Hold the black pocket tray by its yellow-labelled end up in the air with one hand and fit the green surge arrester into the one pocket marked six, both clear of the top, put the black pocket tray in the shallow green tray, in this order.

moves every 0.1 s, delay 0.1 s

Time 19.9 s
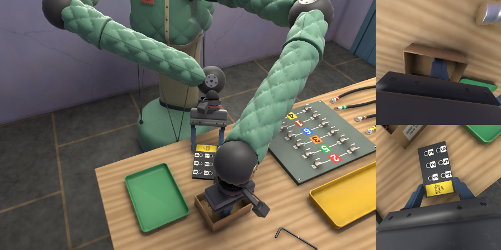C545 R515665387495582443400500510072e405582464 L524665334500600500411500454000e586579442

R500488502 L499478502e492497497
R500481502 L499465503500501500500e491491497
R499476502499499500500 L499454502500502500500e491489498
R497475501500497500500 L499450502500503500500e491489498
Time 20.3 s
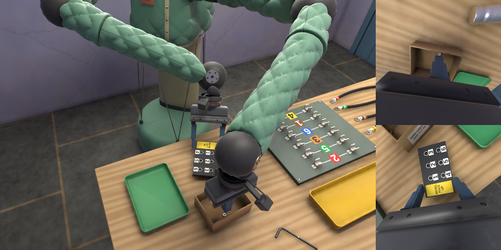C545 R515660387495582443400500509072e405580464 L524655334500600500411500454000e587575443

R495477499500495500500 L498452503500506500500e491490498
R492479496500492500500 L495459504500509500500e490492497
R489483494500490500500 L491470508500511500500e490495496
R486486492500488499500 L487479511500514500500
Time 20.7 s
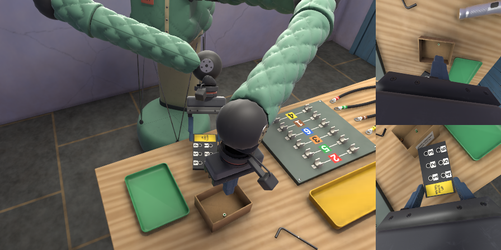C545 R513651386500582443400500500072e400575465 L523636335500600500407500464000e587567445

R483488492499486499500 L484488514500517500500
R482489492499486500500 L482493516500518500500
R483490492500486500500 L482496517500518500500
R483490491500486500500 L482497517500518500500
